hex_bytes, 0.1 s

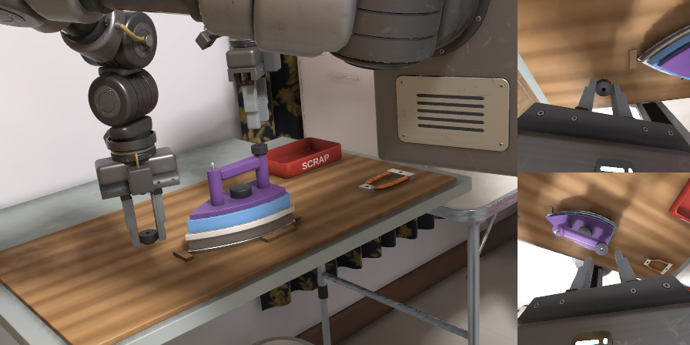R -29 259 1077, 1 100 0, 28 0 96, 40. L -204 376 903, 0 100 0, 96 0 29, 27. Base. Camera 1237, -3 31 95, 99 10 0

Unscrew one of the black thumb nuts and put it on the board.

800800800800800800A377EC7CC8BD7FB80183CFFF800800800
